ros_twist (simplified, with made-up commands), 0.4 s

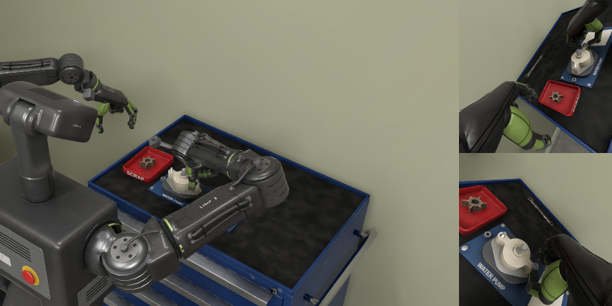R 512 -49 1017, -1 -1 -100, 98 21 -1, 8, tips 17 30 106, 18 63 108, 6 44 69, -10 40 62, -21 39 55. L 493 228 1104, 0 -1 -100, -85 53 -1, 73, tips 15 -3 124, 24 -90 125, 7 -91 125, -10 -40 66, -22 -39 60. Base. Camera -595 -804 2111, 69 41 -59, 55 -84 6

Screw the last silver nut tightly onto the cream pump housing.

right_twist: {linear: {x: 0.001, y: 0.004, z: -0.001}, angular: {x: 0.01, y: 0.03, z: 1.42}}
right_gripper: {position: 0.001}
right_thumb: {thumb_x: 0.000, thumb_y: 0.013, thumb_z: 0.000}
right_index: {index_x: 0.002, index_y: -0.014, index_z: 0.000}
right_middle: {middle_x: 0.000, middle_y: 0.000, middle_z: 0.007}
right_ring: {ring_x: 0.001, ring_y: -0.001, ring_z: 0.005}
right_little: {little_x: -0.001, little_y: 0.000, little_z: 0.009}
left_twist: {linear: {x: 0.000, y: 0.001, z: 0.000}, angular: {x: 0.00, y: 0.00, z: 0.00}}
left_gripper: {position: 0.072}
left_thumb: {thumb_x: 0.000, thumb_y: 0.000, thumb_z: 0.000}
left_index: {index_x: 0.000, index_y: 0.000, index_z: 0.000}
left_middle: {middle_x: 0.000, middle_y: 0.000, middle_z: 0.000}
left_ring: {ring_x: 0.000, ring_y: 0.000, ring_z: 0.000}
left_little: {little_x: 0.000, little_y: 0.000, little_z: 0.000}
cmd_vel: {linear: {x: 0.000, y: 0.000}, angular: {z: 0.000}}
